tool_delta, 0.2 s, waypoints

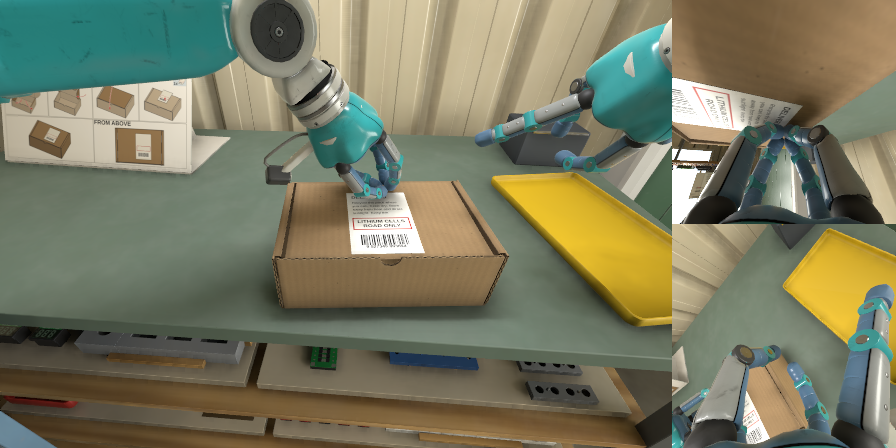R 245 130 316, 0 76 65, 0 65 -76, 15, tips 0 -14 123, 95 0 110, 0 14 123, -90 0 114. L 59 200 350, 54 81 21, -78 41 47, 4, tips 0 8 123, 8 0 123, 0 -9 123, -9 0 123. Base. Head 3 37. Camera 295, 0 61 80, 100 0 0

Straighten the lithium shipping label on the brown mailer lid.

R499500501502500500501t500501500i501500499m500500500r496500497 L503504504498501499509t500510504i503500501m500501500r501500500 B500500500 E496497
